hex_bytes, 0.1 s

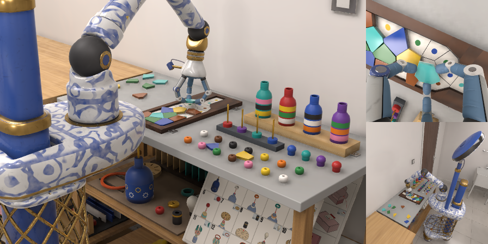R 23 678 1918, -12 98 -16, 81 19 56, 39, tips 0 -30 133, 24 13 133, -23 13 133. Base. Camera 708, 0 36 93, 100 0 0

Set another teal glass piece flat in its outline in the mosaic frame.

8098008167F282B829D44800800800800800800800800800800800800
